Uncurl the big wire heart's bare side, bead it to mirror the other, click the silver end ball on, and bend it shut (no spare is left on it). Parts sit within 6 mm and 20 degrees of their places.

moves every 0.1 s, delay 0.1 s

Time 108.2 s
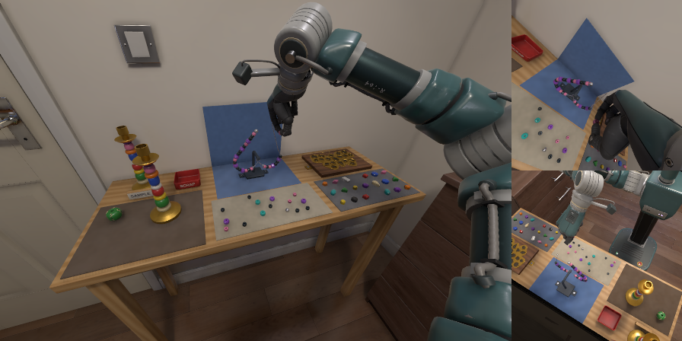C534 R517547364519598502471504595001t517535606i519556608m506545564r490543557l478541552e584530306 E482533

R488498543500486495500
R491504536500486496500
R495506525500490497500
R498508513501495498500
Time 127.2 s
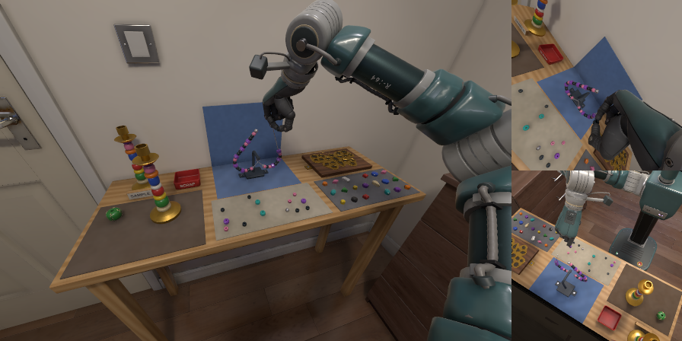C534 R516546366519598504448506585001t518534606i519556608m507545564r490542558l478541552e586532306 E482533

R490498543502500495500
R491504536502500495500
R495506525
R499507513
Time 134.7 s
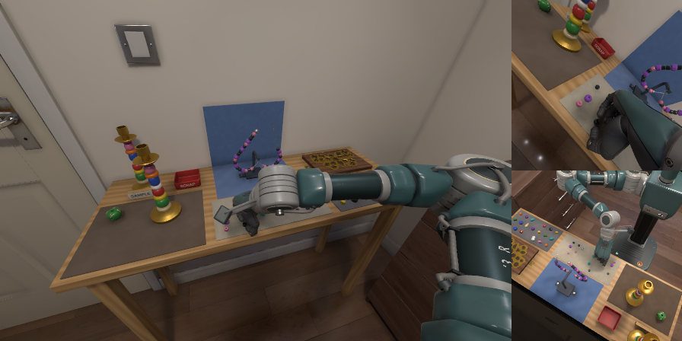C534 R493604335500600500447500585011t517529606i518565607m507544574r490540566l479539560e590552309 E482533

hold
Rt500502500i500496501
Ri500496501
Rt500502500i500496501
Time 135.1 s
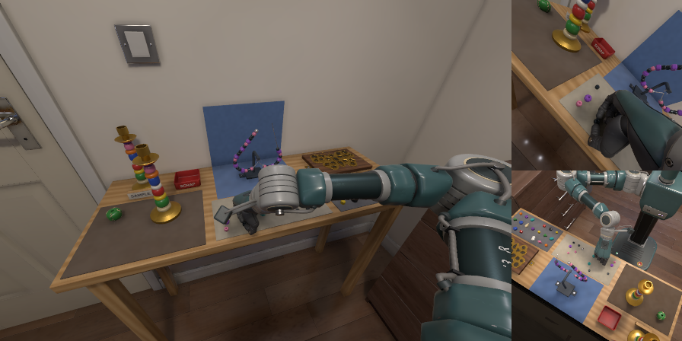C534 R493604335499600500447500585003t517534607i518560608m507544574r490540566l479539560e590552309 E482533

Rt500503500
Rt500500499i500498499m500500499
Rt501502498i501497498m500500497r500500497l500500497
Rl501500497
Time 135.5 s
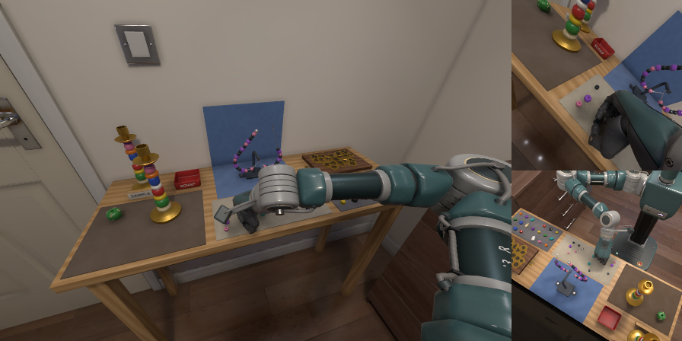C534 R493604335499600500447500585002t517534607i518558608m507544574r490540566l479539559e590552309 E482533

R499497499t501504498i501496498m500500497r500500497
R499491499i500496499m500500497r500500497l501501498
R500481500501500499500t500503499m500500497l500500498
R501471501501500498500m500500497r500500497l500500498
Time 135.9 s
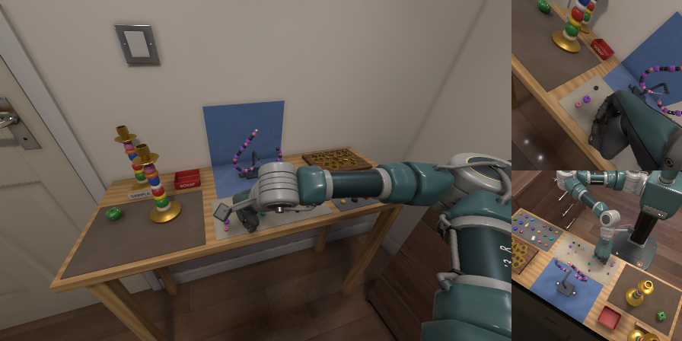C534 R493601335500600500447500585001t518535606i519557607m507544570r491540562l479540556e590552309 E482533

R505462504501500497500t500504499m500500497l500500498e500481495
R510456509501500496500
R515453513502500495500m500500497r499501498l500501498
R518453515501500495500
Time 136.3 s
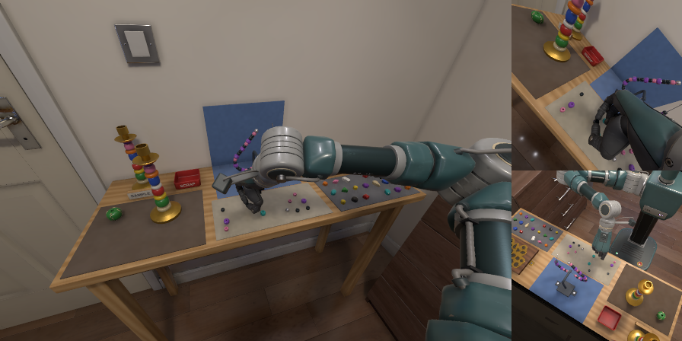C534 R497585338504600501447501585001t518535606i518557608m507544566r491540559l479540554e590545308 E482533

R519454516501500495500
R520454517501500495500i501496498m500501499r500502499l500501499
R520454517502500495500
R519454516502500495500e499484494
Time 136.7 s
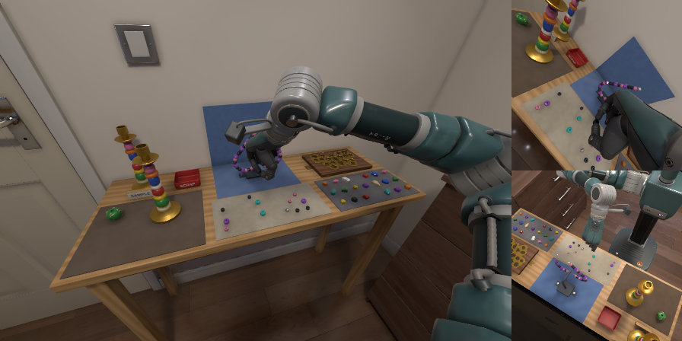C534 R505566345511599503447503585001t518535606i519557608m507544564r490542557l478541552e591539305 E482533

R518456519501500495500
R516458525501500495500
R511467534501500495500
R505478542502500495500
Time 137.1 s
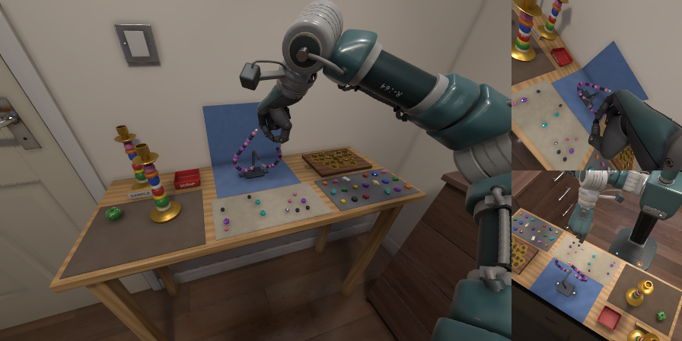C534 R513548355518598504447506585001t518535606i519557608m507545564r490542557l478541552e589532304 E482533

R499489548502500495500
R495496550502500495500
R493502546502500496500
R494505538502500497500e477497511
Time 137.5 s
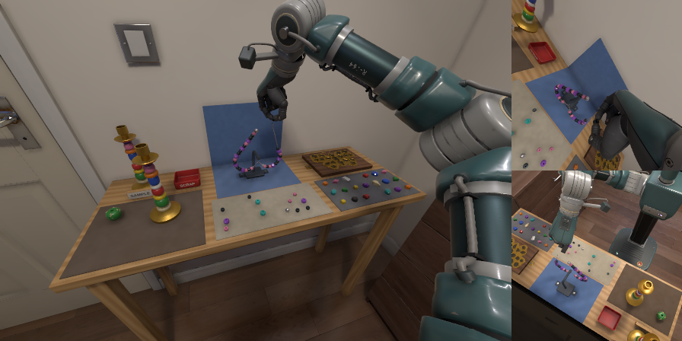C534 R513543375524597506448508585001t518535606i519557608m507545564r490542557l478541552e578529309 E482533

R497507526502500497500
R499507513
R500506505
hold
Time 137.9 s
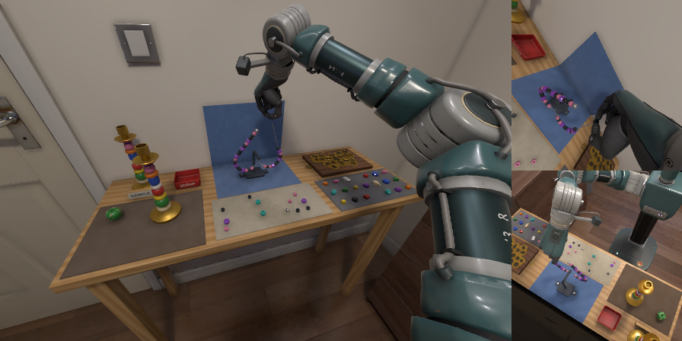C534 R512546385527596507448509585001t518535606i519557608m507545564r490542557l478541552e571528313 E482533

R500501499
hold
hold
hold
hold
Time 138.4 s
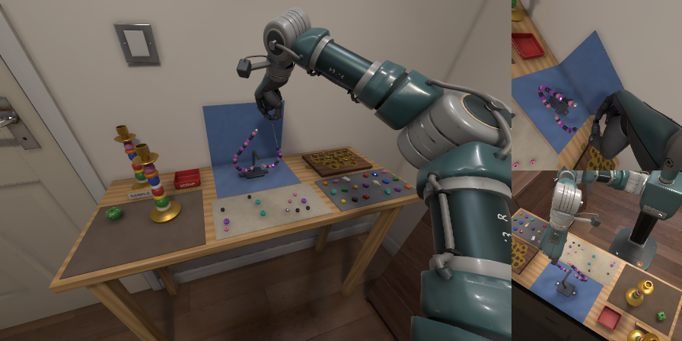C534 R512547385527596507448508585001t518535606i519557608m507545564r490542557l478541552e571529313 E482533

hold
R500503499
R501506499500500501500
R501506499
R501504499
R501504499
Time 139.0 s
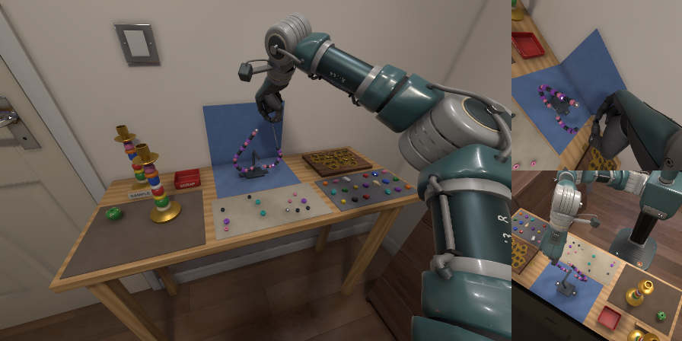C534 R513549385526596507448508585001t518535606i519557608m507545564r490542557l478541552e573530313 E482533

R501504499
R500503499
hold
hold
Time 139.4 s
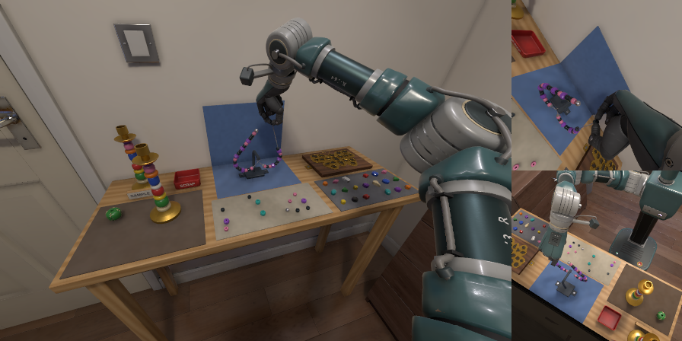C534 R513551385526596507448508585001t518535606i519557608m507545564r490542557l478541552e573531313 E482533

hold
R500500499t500502499i500498499
R500501499t500501500i500499500
R500502499t500499500i500501500
Rt500498500i500502500
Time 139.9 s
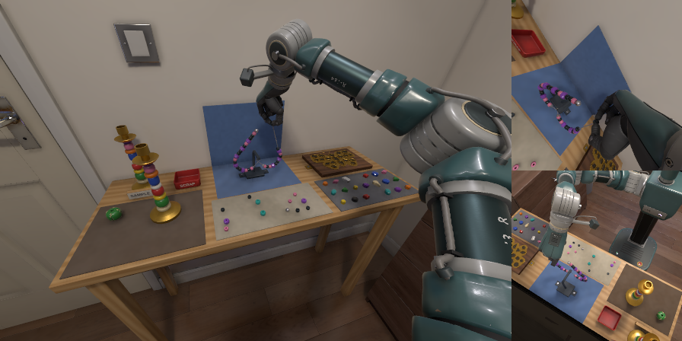C534 R513551385526596507448508585002t517534606i519557608m507545564r490542557l478541552e574531313 E482533

R499498498t500497500i500502500
R498493498t500497500i500503500
R496485498t500492501i499509500m500499504r500498502l500499501
R494481495t500495501m500499507r500499504l500500503
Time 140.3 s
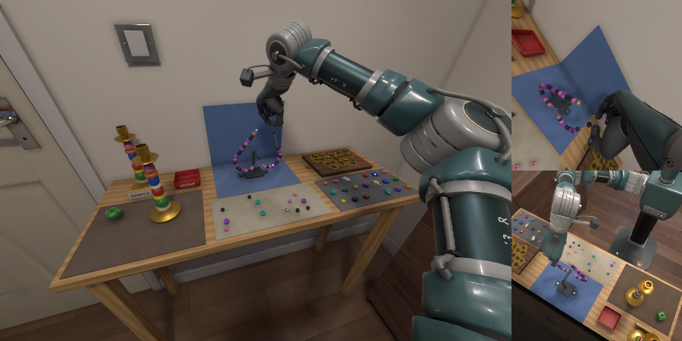C534 R513551385526596507448508585006t517531607i519560608m507545564r490542557l478541552e573531313 E482533

R496486483t500497500m500499507l500499504
R500495469500499500500t500500499m499500506r500500503
R503499455499496502500r500500502
R502501448498494504500r500500502l501498503
